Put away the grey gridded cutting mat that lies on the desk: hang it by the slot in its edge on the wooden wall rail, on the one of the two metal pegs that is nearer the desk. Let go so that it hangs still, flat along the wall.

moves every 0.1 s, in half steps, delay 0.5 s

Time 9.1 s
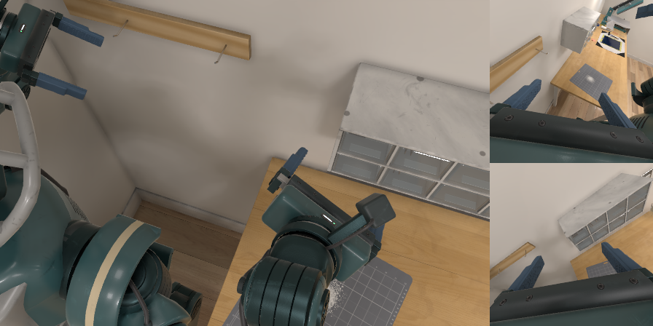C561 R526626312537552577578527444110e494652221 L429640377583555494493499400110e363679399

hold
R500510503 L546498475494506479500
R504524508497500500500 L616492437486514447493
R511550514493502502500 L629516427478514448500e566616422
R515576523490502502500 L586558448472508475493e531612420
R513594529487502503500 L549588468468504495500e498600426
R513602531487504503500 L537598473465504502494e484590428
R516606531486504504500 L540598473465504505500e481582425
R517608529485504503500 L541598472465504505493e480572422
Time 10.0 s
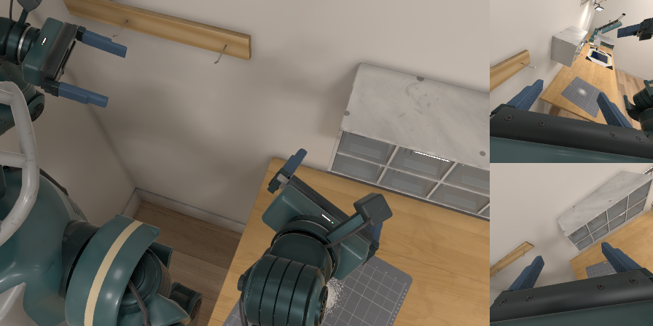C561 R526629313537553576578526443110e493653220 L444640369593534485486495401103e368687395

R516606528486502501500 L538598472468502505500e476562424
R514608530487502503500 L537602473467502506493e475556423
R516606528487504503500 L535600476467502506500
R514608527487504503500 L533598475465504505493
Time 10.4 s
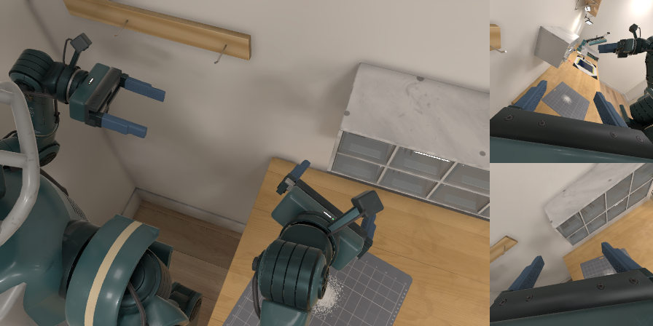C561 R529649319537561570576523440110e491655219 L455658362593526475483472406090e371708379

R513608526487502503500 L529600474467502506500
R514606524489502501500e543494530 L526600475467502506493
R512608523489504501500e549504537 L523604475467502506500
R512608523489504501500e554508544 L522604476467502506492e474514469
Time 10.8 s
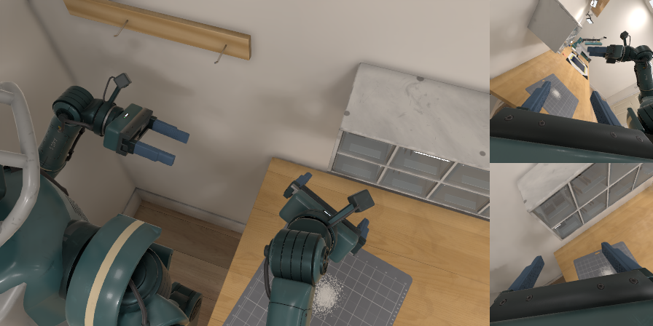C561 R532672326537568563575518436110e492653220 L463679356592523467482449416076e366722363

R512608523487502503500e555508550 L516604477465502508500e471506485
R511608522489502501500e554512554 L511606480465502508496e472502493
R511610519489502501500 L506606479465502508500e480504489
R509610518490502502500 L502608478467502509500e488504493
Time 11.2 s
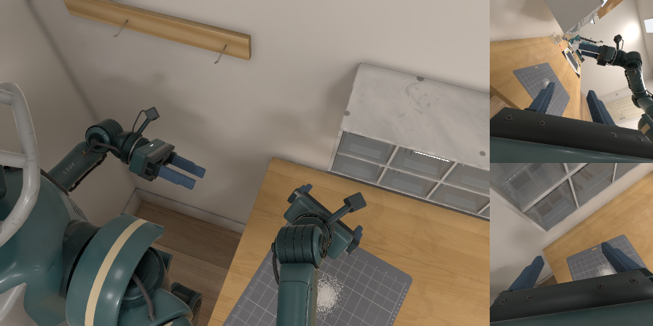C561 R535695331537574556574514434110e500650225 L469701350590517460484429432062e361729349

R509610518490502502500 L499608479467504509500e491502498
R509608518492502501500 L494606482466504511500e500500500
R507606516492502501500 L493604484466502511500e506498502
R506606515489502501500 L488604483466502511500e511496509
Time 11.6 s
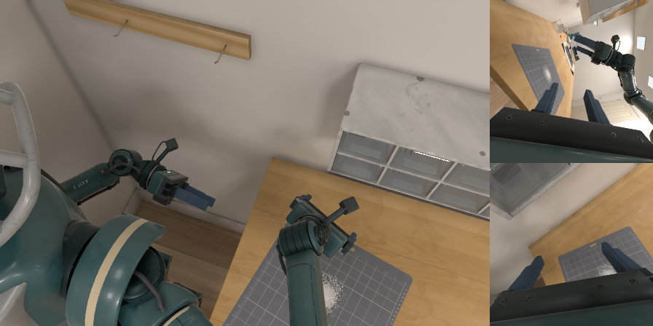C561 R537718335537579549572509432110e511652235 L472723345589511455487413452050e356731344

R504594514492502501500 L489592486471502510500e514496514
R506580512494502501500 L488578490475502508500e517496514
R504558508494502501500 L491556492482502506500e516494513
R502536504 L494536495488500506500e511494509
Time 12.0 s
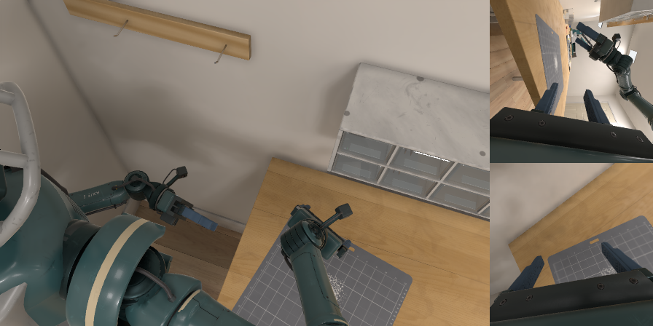C561 R539742339536583543571505430110e522656249 L471746341587505451492403476050e354731343

R499518502 L497516497495500503500
L498506499
R500500500
L500500500
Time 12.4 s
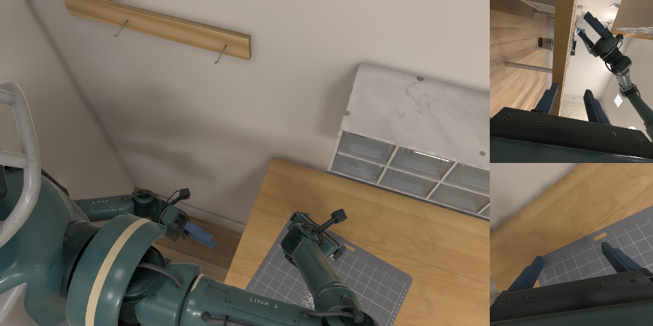C561 R540761341536585538571501429110e529660266 L469764338587500450498400496050e357731345

hold
hold
hold
R500504500
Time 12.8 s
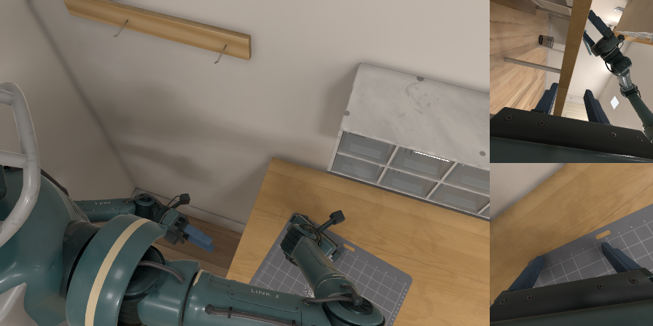C561 R540764341537586536570500429110e530662272 L468767338587500450500400500050e359730346

R500506500
R500506500
R500506500
R500508500
R499508502
R498506509
R495508519
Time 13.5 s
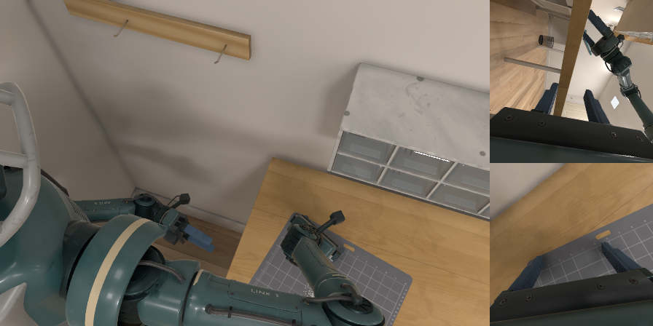C561 R540765341537586536570500429110e530662272 L468767338586500450500400500050e359730346

R491506534
R486506543
R484506551
R483506556
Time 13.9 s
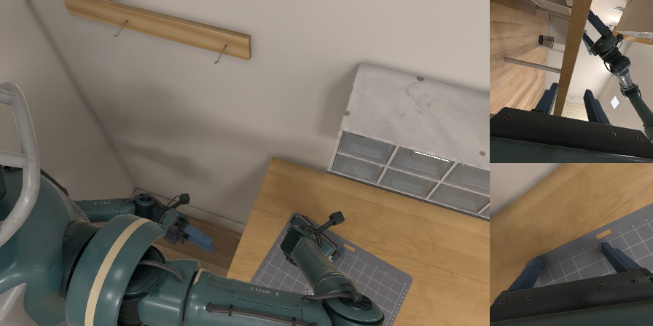C561 R540766341537586536570500429110e530662273 L468767338586500450500400500050e359730346

R483506556
R483506556500500503500
R484506554
R483506556
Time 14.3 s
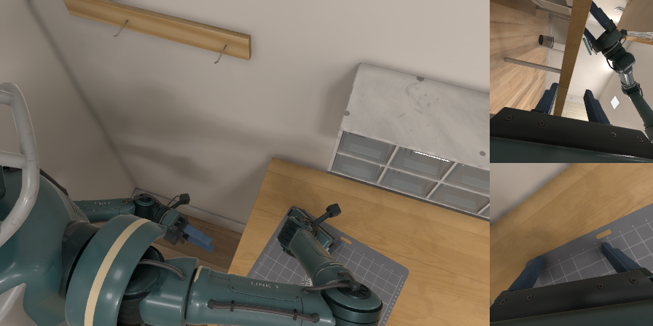C561 R538766347537585536570500429110e531664278 L468767338587500450500400500050e359730346

R483506556
R483506556
R483506553
R484506549
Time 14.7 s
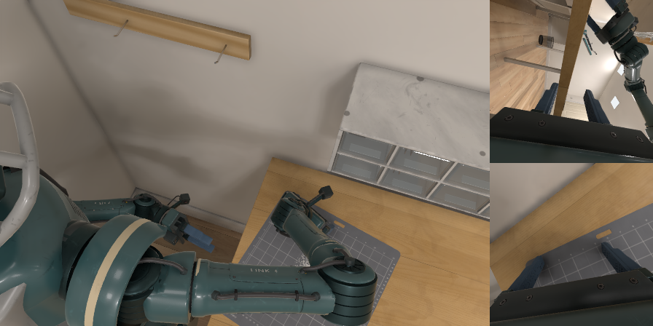C561 R536766359537585536570499429110e531666288 L468767337587500450500400500050e359730346

R487508536
R492508522
R497508510
R496508505
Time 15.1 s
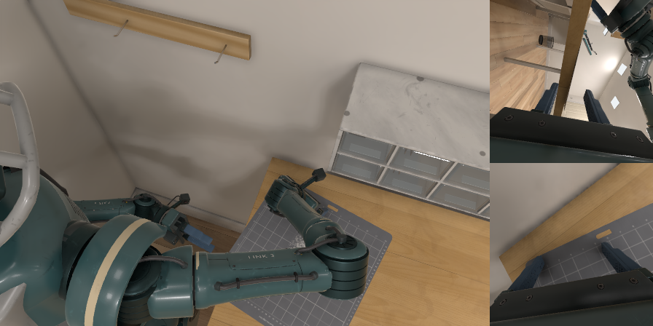C561 R532766370537586536570499429110e530668298 L468767338587500450500400500050e359730346

hold
hold
R497488500 L509500495500500500497
R497472500 L516498490e512496504
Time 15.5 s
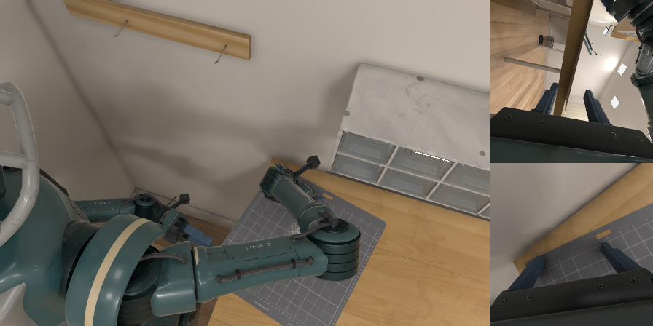C561 R530766378538585536570499429110e529670304 L468767338587500450500400500050e359730346

R502472501 L513498490e509494515
Le502494520
R497496500500498500500 L501502498500500500490
R484474500504492498500 L516500490
R471448497510486498500 L529498480e528494500
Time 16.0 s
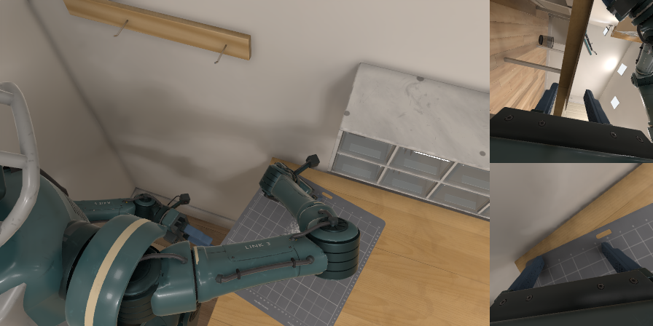C561 R530765378537586536570499429110e529670304 L469767337587500450500400500048e359730346

R477456497508488499500 L527498483e522492510
R488482498 L511502493502500501500e509492520
Le501492524
Le500490526
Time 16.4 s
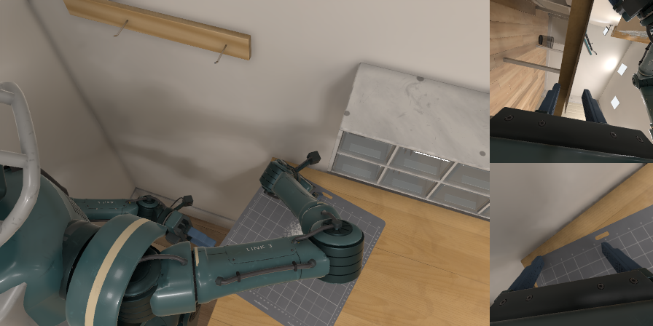C561 R530761378536586537571500429110e529668302 L471767336587500450500400500038e361729348

R490480497504494498500 L508500496500500500489
R470442496511482496500 L524500486
R467432494513480497500e505476455 L528498481e531492494
R480462496507488498500 L516500490e521492506
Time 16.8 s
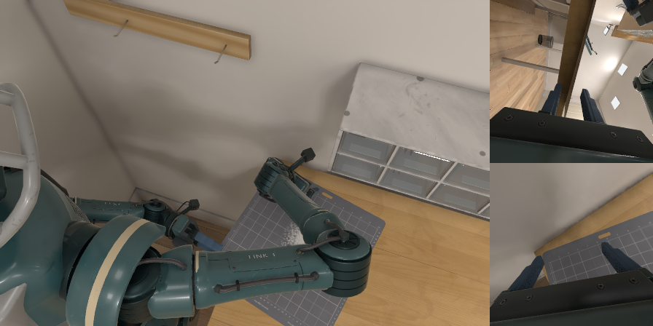C561 R525754378534583543576503435110e531665297 L475767333586500450500400500037e365728350

R494492501 Le507492513
R493486499503496500500 L503502500499500502496
R477448494510484498500 L507500495
R463414488517474495500 L509498492500500500478
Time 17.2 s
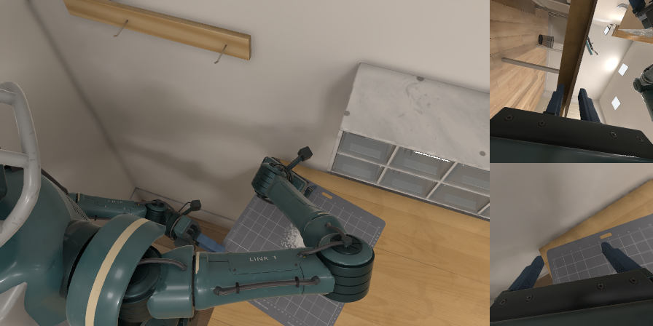C561 R522749377533581548579504439110e531664293 L477767332586500450500400500025e368726352

R457398486519470495500 L507500495
R459398484519470495500
R464400484519470495500 L500500500
R468400482521468496500
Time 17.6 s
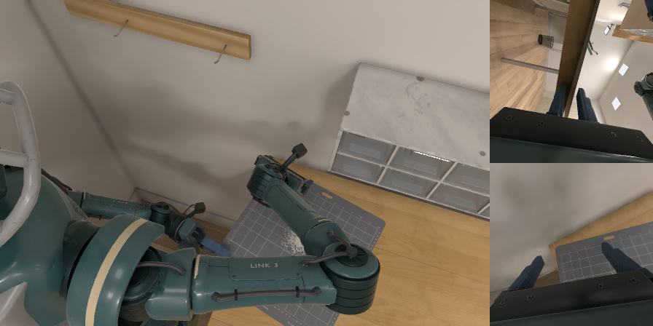C561 R519743377530579553583505445110e532661289 L480767331586500450500400500022e370725353

R471400479521468496500
R475402477520470498500
R478404477520470498500e463508421
R482404475521468496500 L500496500
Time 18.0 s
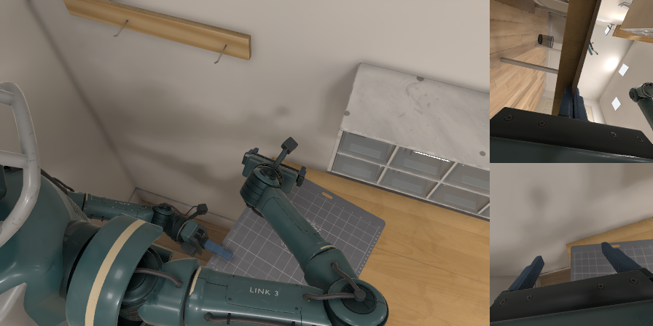C561 R511723374520571568593509463110e531658273 L481767330586500450500400500001e372724353

R483406473524468496500 L500490500
R484408472521468496500 L497482500
R487408471521470496500e468516454 L493472502
R488406470523470498500e472534467 L489470504
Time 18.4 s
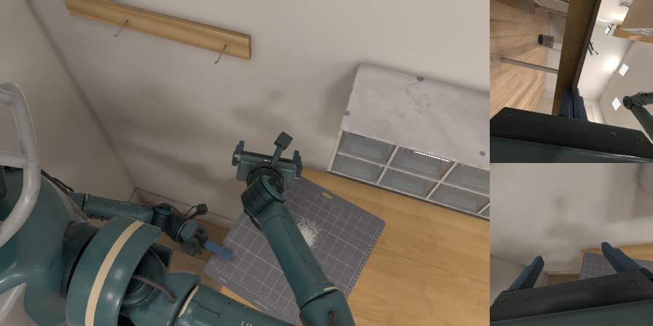C561 R505702370505559580598510486110e525657255 L481767330587500450500400500000e372725353

R487408469524468499500 L489476504
R487412469523468498500 L490482502
R490422471520472498500
R492436478517478498500
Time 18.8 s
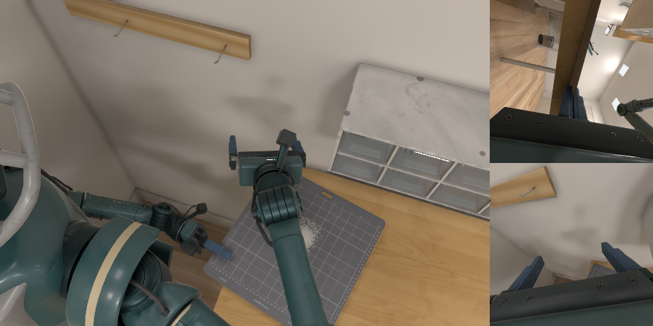C561 R501682365488546588599509510110e517658242 L481765330587501450501400500000e370725354

R495456483513486500500
R496476489507492501500
R498490496503496500500
hold
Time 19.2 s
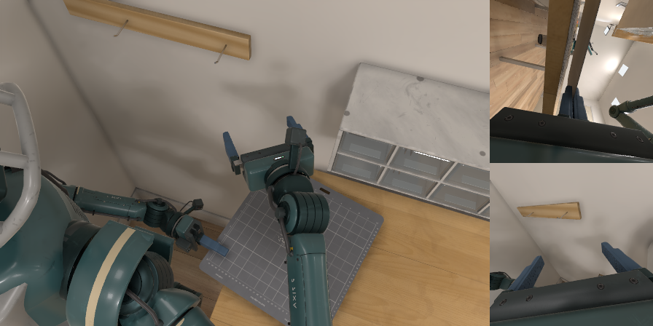C561 R499662358469531590595503532110e512665237 L479760331587501450501400500000e365725358

hold
hold
L487498507505500491500
L470498514510498485500
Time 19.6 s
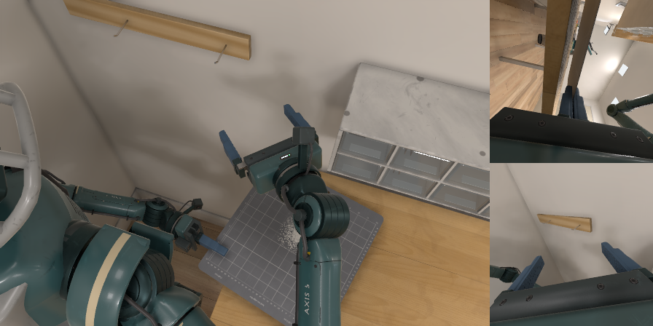C561 R498652354459523588591499542110e512668237 L479760331587501450501400500000e365725358

L453500523513494477500
L443502529517492473500
L442504533518492471500
L445506536518494471500
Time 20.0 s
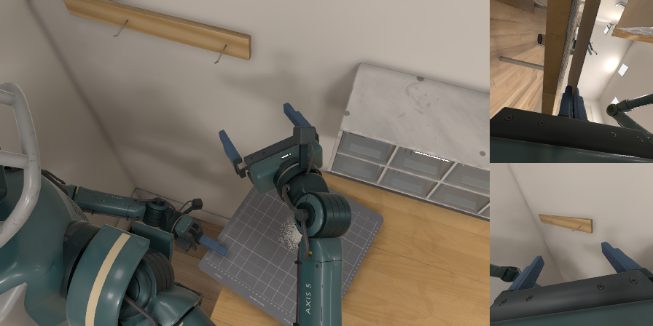C561 R498651354459523588590499543110e512668237 L479760331587501450501400500000e365725358

L450506539520494470500e481500498
Re500506503 L458504543521496471500e492496504
L463502549524496473500
L468500549525498476500
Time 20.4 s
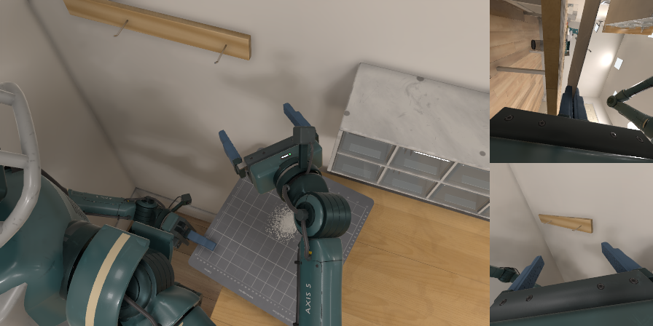C561 R498651354459523588590499543110e512668237 L470760335588493452487401490000e357727356

L473496553526498477500
L479492555528498479500
L483488559531498481500
L487486561532498482500
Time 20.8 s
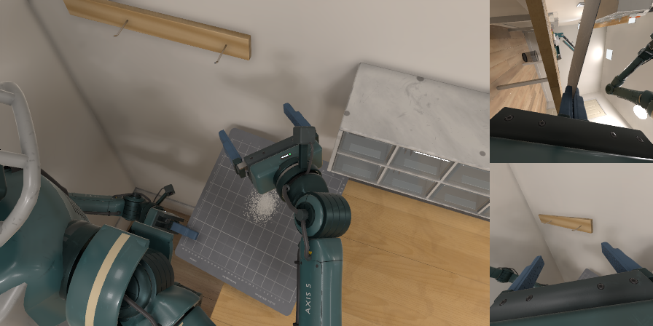C561 R498651354459523588590499543110e512669238 L459761343587481454467409475000e352728355

L490482564531496484500
L492480561530496486500
L495482550524496489500
L497486536519496492500
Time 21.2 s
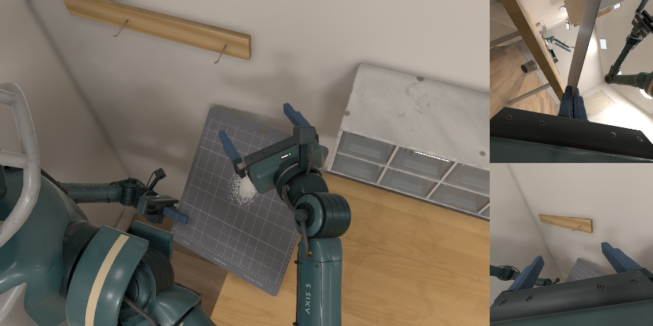C561 R498651354459523588590499543110e512669238 L453760354584476451454422458000e353726358

L499492520
hold
hold
hold
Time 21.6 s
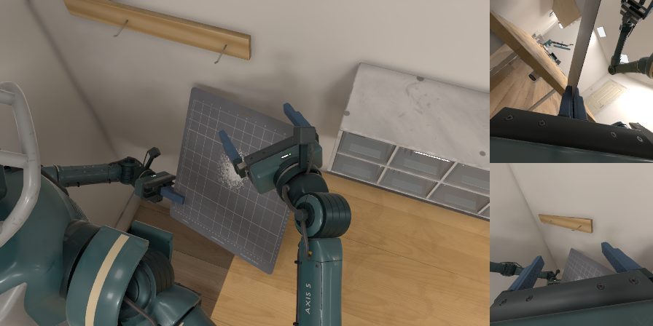C561 R498651354459523588590499543110e512669238 L450757367582479448447440440000e355723365

hold
Le503508487
Le507512475
L501498498e510514472
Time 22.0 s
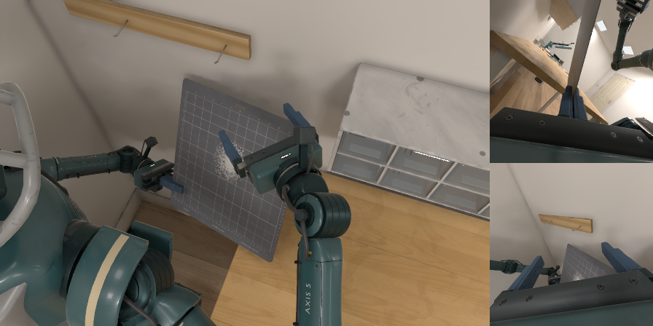C561 R498651354459523588590499543110e512669238 L450755372583481447446447435000e354721368

Le511514473
Le511514473
L500498500500500497500e514512473
Le515508476
hold
